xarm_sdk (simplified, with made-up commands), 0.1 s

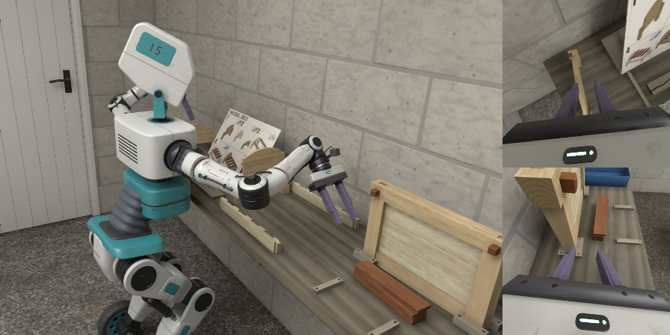R 360 -668 125, -2 -69 -72, -99 13 -10, 52. L 450 423 198, 36 -19 -91, -45 -89 0, 38. Base. Camera -620 -1386 731, 59 72 -36, 78 -62 4
right.set_servo_cartesian([359.6, -667.7, 124.7, -171.9, -43.4, -103.1])
right.set_gripper_position(343)
left.set_servo_cartesian([449.9, 422.5, 198.2, 179.8, -24.1, -26.7])
left.set_gripper_position(249)
base.move(0.0, 0.0, 0.0)

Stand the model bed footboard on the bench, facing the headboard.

right.set_servo_cartesian([369.9, -645.0, 129.1, -171.3, -40.9, -103.0])
left.set_servo_cartesian([454.5, 434.8, 190.2, 179.8, -24.1, -24.2])
